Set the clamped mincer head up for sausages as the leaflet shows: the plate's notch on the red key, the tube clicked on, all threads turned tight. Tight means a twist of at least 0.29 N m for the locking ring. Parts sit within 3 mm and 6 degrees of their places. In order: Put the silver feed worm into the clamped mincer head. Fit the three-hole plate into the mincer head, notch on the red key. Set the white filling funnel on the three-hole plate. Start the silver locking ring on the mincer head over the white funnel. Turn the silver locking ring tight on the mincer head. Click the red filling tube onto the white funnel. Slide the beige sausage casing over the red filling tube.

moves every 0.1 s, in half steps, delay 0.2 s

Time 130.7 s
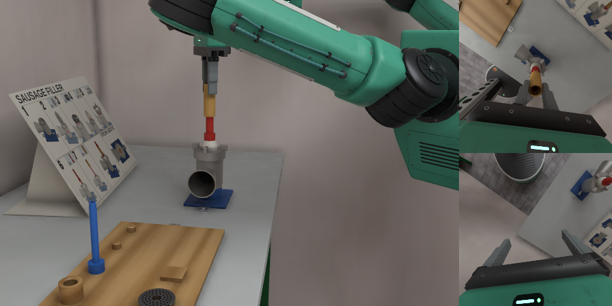C515 R535511577500600500420500440110e626471593 L489537515500600500466500594027e486489422

L504518498
L504506498
hold
hold
hold
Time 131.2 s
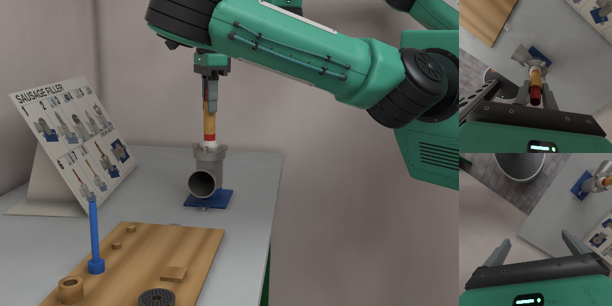C515 R535511577500600500420500440110e626471593 L489546515500600500466500594027e485493421

L503500500499500502540
L503500500499500502540
L504498501500500500540
L503496500500500500540
L503496500500500500535
hold
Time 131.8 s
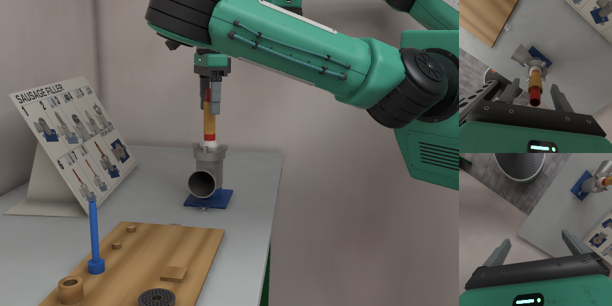C515 R535511577500600500420500440110e626471593 L489546515500600500466500594075e485493422

hold
L504498498
L504494498
L503486500
L503472500
L503454500
